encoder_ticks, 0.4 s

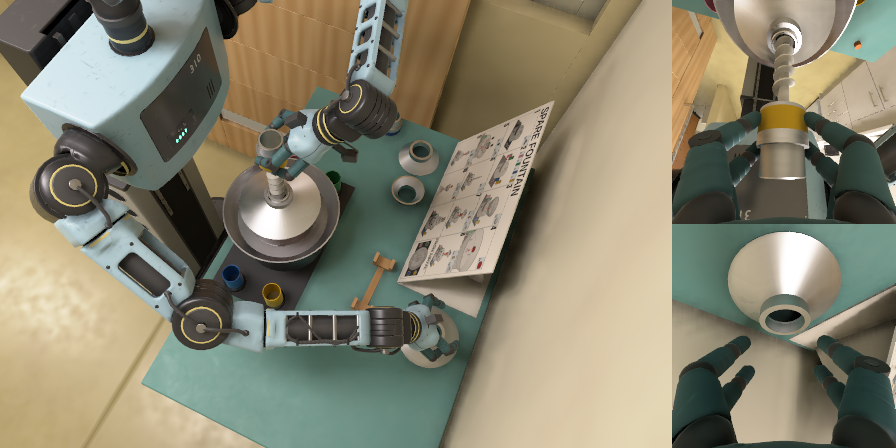R joints 53 17 -58 52 63 -43 -109, 678 -81 82, 48 42 -77, -65 76 0, 69, tips 19 -42 131, 19 43 131, -19 42 131, -19 -42 131. L joints 112 24 -102 101 -27 86 -5, 279 -2 373, -67 -17 -72, 25 -97 0, 41, tips 19 27 130, 19 -30 131, -19 -29 131, -19 27 131. Torso joints 737. Base. Camera 570 -399 1143, -16 38 -91, 91 42 1
2649,2237,1389,2634,2767,1553,804,69,19,-42,131,19,43,131,-19,42,131,-19,-42,131,3319,2319,890,3201,1740,3029,1993,41,19,27,130,19,-30,131,-19,-29,131,-19,27,131,737,0,0,2048

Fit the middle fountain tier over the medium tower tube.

2645,2226,1388,2614,2763,1572,800,68,19,-42,131,19,42,131,-19,42,131,-19,-42,131,3319,2319,876,3207,1739,3017,1981,26,19,6,124,19,4,118,-19,4,118,-19,-4,118,737,0,0,2048
